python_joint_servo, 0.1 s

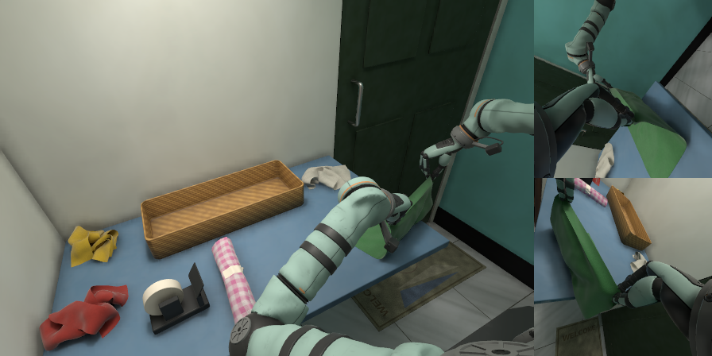R joints 52 77 -41 109 106 -63 13, 514 -251 902, -3 4 -100, 71 71 0, 0, tips 12 33 105, 18 41 105, 3 37 104. L joints 53 35 -43 120 77 -69 5, 434 -37 901, 27 -26 -93, -6 96 -28, 0, tips 13 -35 105, 19 -40 105, 5 -38 105. Torso joints 197. Base. Camera 98 397 1370, 77 -30 -56, -42 -91 -8
right.servo_j([0.913, 1.336, -0.709, 1.896, 1.845, -1.108, 0.229])
right.gripper.move(0.000)
right.move_thumb(0.012, 0.033, 0.105)
right.move_index(0.018, 0.041, 0.105)
right.move_middle(0.003, 0.037, 0.104)
left.servo_j([0.922, 0.609, -0.749, 2.090, 1.337, -1.208, 0.088])
left.gripper.move(0.000)
left.move_thumb(0.013, -0.035, 0.105)
left.move_index(0.019, -0.040, 0.105)
left.move_middle(0.005, -0.038, 0.105)
torso.move(0.197)
base.move(0.000, 0.000, 0.000)

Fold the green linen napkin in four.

right.servo_j([0.997, 1.264, -0.770, 1.818, 1.841, -1.207, 0.271])
right.move_thumb(0.015, 0.057, 0.095)
right.move_index(0.016, 0.026, 0.098)
right.move_middle(0.004, 0.032, 0.102)
left.servo_j([0.933, 0.625, -0.736, 1.987, 1.491, -1.153, -0.062])
left.move_thumb(0.015, -0.057, 0.095)
left.move_index(0.016, -0.027, 0.099)
left.move_middle(0.004, -0.031, 0.101)
